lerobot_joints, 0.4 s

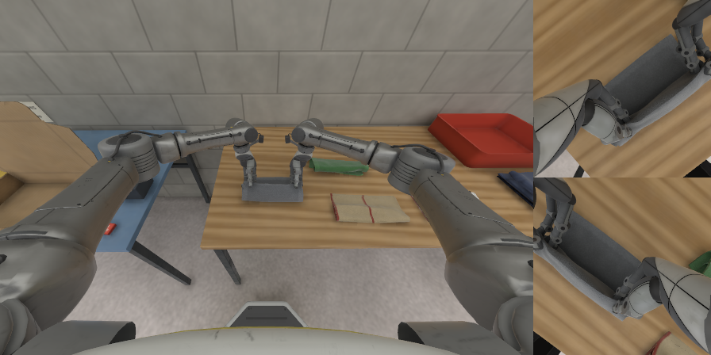R joints 63 36 -66 79 89 -87 50, 606 -119 57, -79 7 -61, 61 13 -78, 3, tips 16 35 136, 25 53 135, 7 55 134, -12 48 129. L joints 70 31 -75 75 95 -82 52, 610 64 56, -79 -6 -61, -61 13 78, 4, tips 15 -32 135, 25 -52 135, 9 -53 136, -11 -50 131. Torso joints 747. Base. Head 0 49. Camera 136 -1 643, 66 0 -75, 0 -100 0
{"right_j1.pos": 63.5, "right_j2.pos": 35.6, "right_j3.pos": -66.2, "right_j4.pos": 79.2, "right_j5.pos": 89.3, "right_j6.pos": -87.5, "right_j7.pos": 49.9, "right_grip.pos": 3, "right_thumb_x.pos": 15.7, "right_thumb_y.pos": 34.6, "right_thumb_z.pos": 136.0, "right_index_x.pos": 24.8, "right_index_y.pos": 52.5, "right_index_z.pos": 135.2, "right_middle_x.pos": 7.4, "right_middle_y.pos": 55.2, "right_middle_z.pos": 134.3, "right_ring_x.pos": -11.5, "right_ring_y.pos": 48.3, "right_ring_z.pos": 129.0, "left_j1.pos": 70.1, "left_j2.pos": 30.7, "left_j3.pos": -75.0, "left_j4.pos": 74.8, "left_j5.pos": 94.8, "left_j6.pos": -81.7, "left_j7.pos": 51.9, "left_grip.pos": 4, "left_thumb_x.pos": 15.5, "left_thumb_y.pos": -32.4, "left_thumb_z.pos": 135.2, "left_index_x.pos": 24.9, "left_index_y.pos": -51.8, "left_index_z.pos": 134.9, "left_middle_x.pos": 8.9, "left_middle_y.pos": -52.8, "left_middle_z.pos": 135.8, "left_ring_x.pos": -10.8, "left_ring_y.pos": -50.0, "left_ring_z.pos": 130.7, "t1.pos": 747.0, "forward.pos": 0.0, "left.pos": 0.0, "turn_left.pos": 0.0, "pan.pos": 0.1, "tilt.pos": 48.6}

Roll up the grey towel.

{"right_j1.pos": 64.1, "right_j2.pos": 32.8, "right_j3.pos": -66.8, "right_j4.pos": 72.7, "right_j5.pos": 88.5, "right_j6.pos": -87.3, "right_j7.pos": 45.9, "right_grip.pos": 0, "right_thumb_x.pos": 22.0, "right_thumb_y.pos": 77.6, "right_thumb_z.pos": 116.5, "right_index_x.pos": 19.3, "right_index_y.pos": 33.3, "right_index_z.pos": 126.1, "right_middle_x.pos": 5.8, "right_middle_y.pos": 44.6, "right_middle_z.pos": 129.4, "right_ring_x.pos": -11.3, "right_ring_y.pos": 48.8, "right_ring_z.pos": 129.3, "left_j1.pos": 70.1, "left_j2.pos": 28.0, "left_j3.pos": -75.1, "left_j4.pos": 68.4, "left_j5.pos": 94.4, "left_j6.pos": -81.9, "left_j7.pos": 47.9, "left_grip.pos": 0, "left_thumb_x.pos": 20.7, "left_thumb_y.pos": -73.3, "left_thumb_z.pos": 117.6, "left_index_x.pos": 19.2, "left_index_y.pos": -32.5, "left_index_z.pos": 124.8, "left_middle_x.pos": 5.5, "left_middle_y.pos": -41.7, "left_middle_z.pos": 129.2, "left_ring_x.pos": -10.7, "left_ring_y.pos": -46.9, "left_ring_z.pos": 129.2, "t1.pos": 747.0, "forward.pos": 0.1, "left.pos": 0.0, "turn_left.pos": 0.0, "pan.pos": 0.0, "tilt.pos": 48.6}
